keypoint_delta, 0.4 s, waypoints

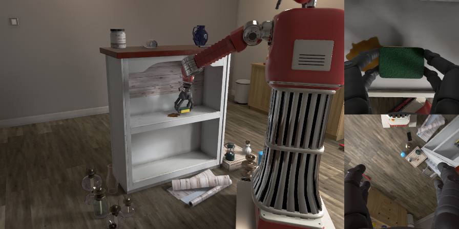R 694 -101 1713, 0 100 0, -97 0 24, 126, tips 18 -74 147, 18 74 147, -18 74 147, -18 -74 147. L 87 581 1858, -11 97 20, 87 0 49, 73, tips 18 44 147, 18 -44 146, -18 -45 147, -18 45 146. Camera 1082, 0 32 95, 100 -1 0

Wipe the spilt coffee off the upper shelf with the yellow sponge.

R500500500 L479521491493500498501499503t500499500i500501500m500502500r500498500
